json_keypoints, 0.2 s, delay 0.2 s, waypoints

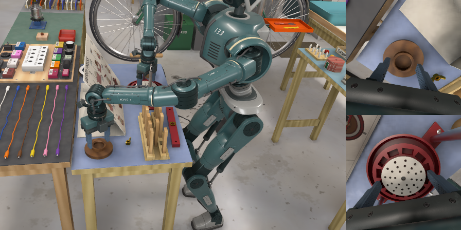R 378 -100 58, 0 0 -100, -63 -77 0, 110. L 612 284 43, 0 0 -100, -87 -48 -1, 62. Base. Camera 598 1235 872, -22 -78 -59, -98 20 9
{"right": {"points": [378.6, -99.9, 177.9, 419.7, -50.2, 57.6, 337.2, -150.7, 58.2]}, "left": {"points": [611.7, 283.8, 162.9, 576.3, 264.4, 42.7, 648.1, 304.1, 43.2]}, "base": [0.0, 0.0, 0.000]}

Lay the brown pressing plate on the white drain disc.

{"right": {"points": [417.8, -119.2, 246.5, 442.9, -89.5, 126.4, 392.6, -149.7, 126.6]}, "left": {"points": [612.3, 284.2, 147.7, 594.7, 274.3, 27.6, 631.3, 295.0, 27.9]}, "base": [-0.1, -0.1, 0.000]}
